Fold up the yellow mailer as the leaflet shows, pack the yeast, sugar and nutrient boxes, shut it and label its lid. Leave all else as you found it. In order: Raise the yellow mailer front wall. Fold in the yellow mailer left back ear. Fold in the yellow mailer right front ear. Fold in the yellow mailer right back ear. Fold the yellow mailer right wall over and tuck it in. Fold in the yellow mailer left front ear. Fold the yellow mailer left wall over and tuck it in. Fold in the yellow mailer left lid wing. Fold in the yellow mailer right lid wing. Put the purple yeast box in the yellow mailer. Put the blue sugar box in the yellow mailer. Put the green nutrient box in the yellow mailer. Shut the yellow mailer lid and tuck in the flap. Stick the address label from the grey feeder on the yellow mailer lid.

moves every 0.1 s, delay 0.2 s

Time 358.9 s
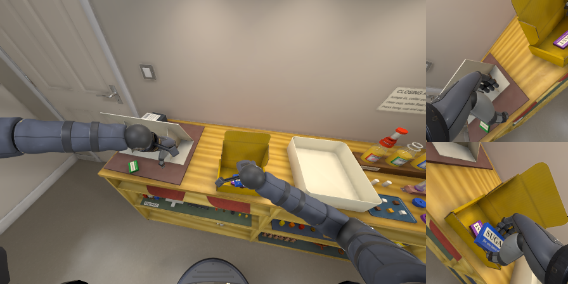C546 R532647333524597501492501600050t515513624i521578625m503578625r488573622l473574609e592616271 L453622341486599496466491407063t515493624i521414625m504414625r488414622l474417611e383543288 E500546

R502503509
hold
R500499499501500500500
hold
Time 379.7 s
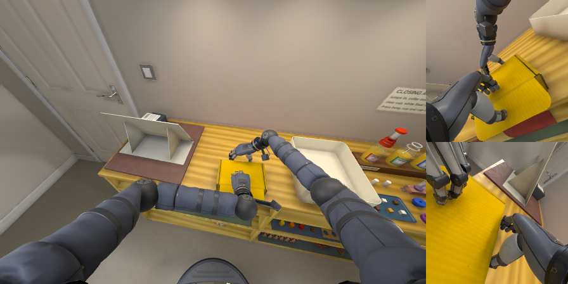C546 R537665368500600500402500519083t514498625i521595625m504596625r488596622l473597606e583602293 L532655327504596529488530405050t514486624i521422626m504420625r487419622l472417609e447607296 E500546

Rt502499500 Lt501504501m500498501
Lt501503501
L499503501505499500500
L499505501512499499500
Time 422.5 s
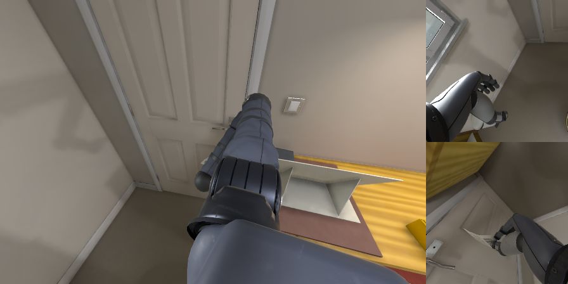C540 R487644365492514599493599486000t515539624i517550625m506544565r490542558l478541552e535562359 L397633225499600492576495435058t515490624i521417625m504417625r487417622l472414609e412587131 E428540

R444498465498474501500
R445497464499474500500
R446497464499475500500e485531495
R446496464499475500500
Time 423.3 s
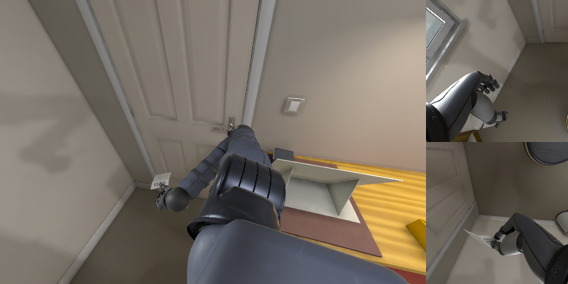C540 R437641334427517566505598481000t515539624i517550625m506544565r490542558l478541552e524589355 L397633225499600492576495435058t515490624i521417625m504417625r487417622l472414609e412587131 E428540

R452491457498474499500
R453490456499474499500
R455488454499473499500
R457487452499472499500
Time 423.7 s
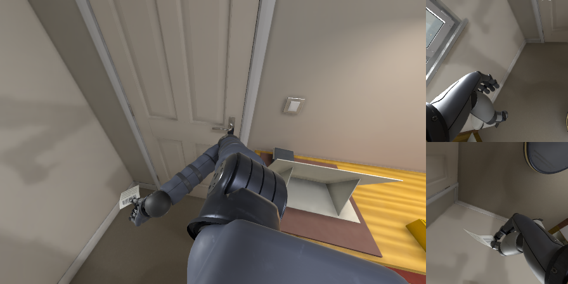C540 R416638314408519534514597482000t515539624i517550625m506544565r490542558l478541552e511597352 L397633225499600492576495435058t515490624i521417625m504417625r487417622l472414609e412587131 E428540

R460487450499472499500
R461486449499472499500
R463486448499471499500
R467486450499473498500
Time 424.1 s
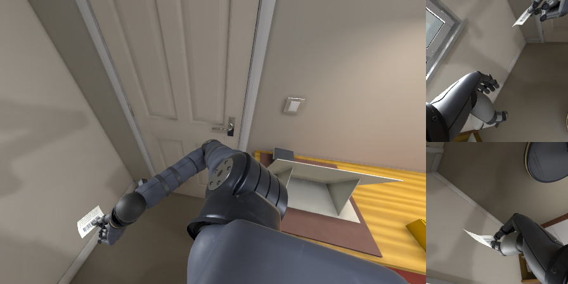C540 R398632291402521495521597488000t515539624i517550625m506544565r490542558l478541552e494599349 L397633225499600492576495435058t515490624i521417625m504417625r487417622l472414609e412587131 E428540

R479491468500483499500
R493496488500493500500
R501500500
hold
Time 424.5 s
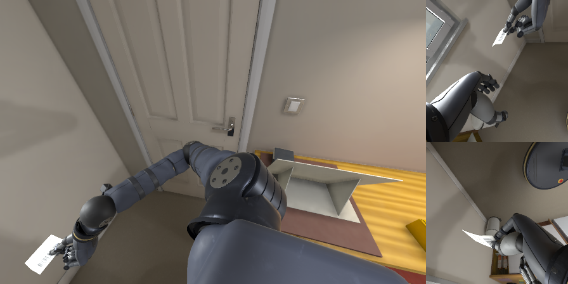C540 R389629276407522470525597494000t515539624i517550625m506544565r490542558l478541552e482597346 L397633225499600492576495435058t515490624i521417625m504417625r487417622l472414609e413587132 E428540

hold
hold
B499500500
B495500500
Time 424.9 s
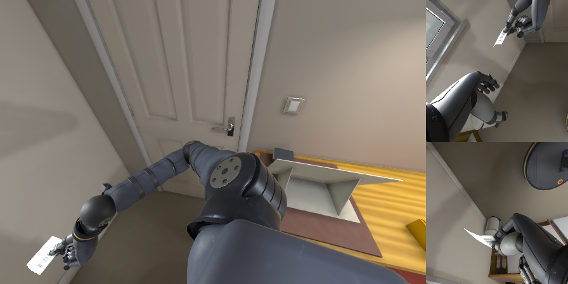C540 R388629277407522470525597493000t515539624i517550625m506544565r490542558l478541552e482597346 L397633225499600492576495435058t515490624i521417625m504417625r487417622l472414609e412587131 E428540

B489500500
Rt501509497i501495498r500501500 B483500499
B477500499
B471500498
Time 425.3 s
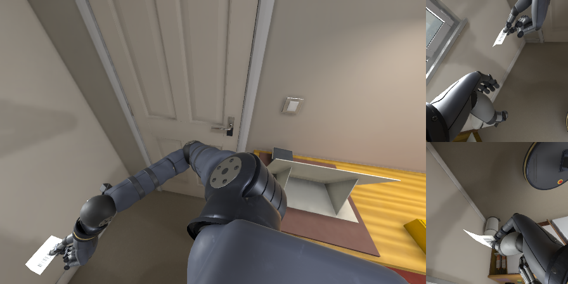C540 R389629277407522470525597493000t515539624i517550625m506544565r490542558l478541552e483597345 L397633225500600492576495435058t515490624i521417625m504417625r487417622l472414609e413587131 E428540

B466500498
B461500498
B456500498
B451500498
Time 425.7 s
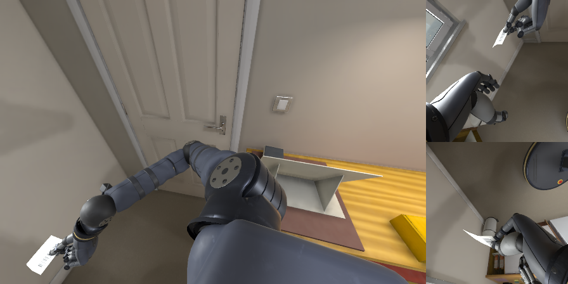C540 R389629277407522470525597493000t515539624i517549625m506544565r490542558l478541552e482597346 L397633225499600492576495435058t515490624i521417625m504417625r487417622l472414609e413587131 E428540

B447500498
B443500498
B439500497
B436500497
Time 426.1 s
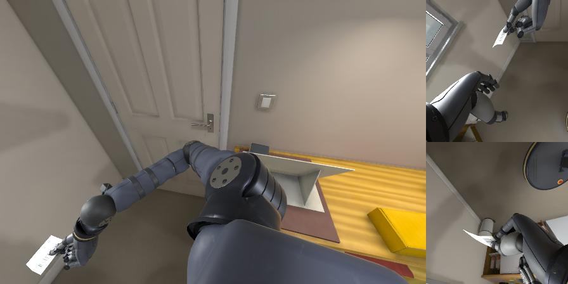C540 R389629277407522470525597493000t515539624i517549625m506544565r490542558l478541552e482597346 L397633225499600492576495435058t515490624i521417625m504417625r487417622l472414609e412587131 E428540

B433500497
B430500497
B428500496
B426500496
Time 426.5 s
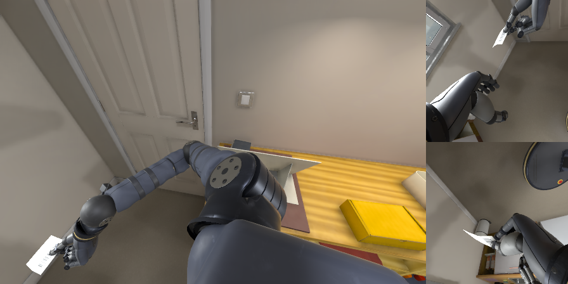C540 R389629277407522470525597493000t515539624i517549625m506544565r490542558l478541552e482597346 L397633225499600492576495435058t515490624i521417625m504417625r487417622l472414609e413587131 E428540

B425500497
B425500497
B425501496
B425501496
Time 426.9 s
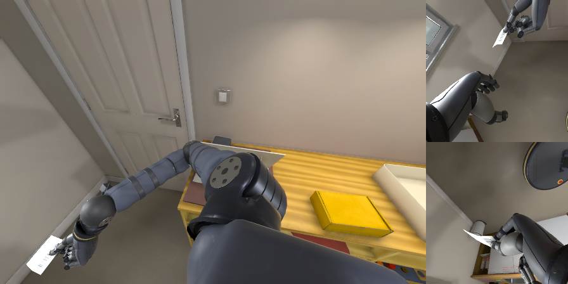C540 R389629277407522470525597493000t515539624i517549625m506544565r490542558l478541552e482597346 L397633225499600492576495435058t515490624i521417625m504417625r487417622l472414609e412587131 E428540

B425500498
B426500500
B428500498
B430500496
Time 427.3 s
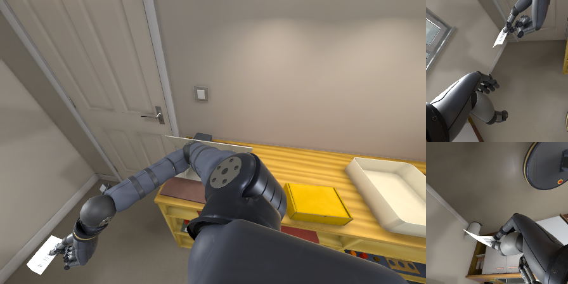C540 R389629277407522470525597493000t515539624i517549625m506544565r490542558l478541552e478597347 L397633225499600492576495435058t515490624i521417625m504417625r487417622l472414609e408587132 E428540

B433500497
B436500497
B439500497
B442501497
